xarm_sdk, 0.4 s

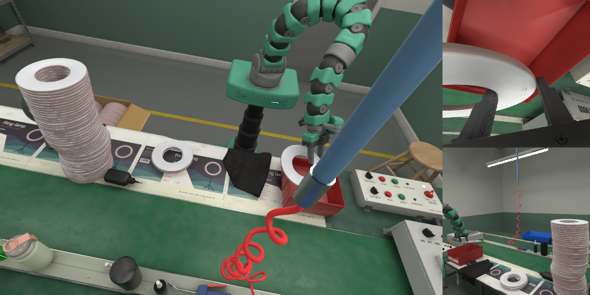R 479 235 193, 36 32 -88, -67 74 -1, 49. Camera 1107 -134 860, -66 -2 -75, -15 98 11
arm.set_servo_cartesian([479.3, 235.2, 192.9, -179.4, 28.7, -137.7])
arm.set_gripper_position(375)

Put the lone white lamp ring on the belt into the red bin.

arm.set_servo_cartesian([461.2, 258.6, 190.7, -180.2, 27.7, -135.6])
arm.set_gripper_position(292)
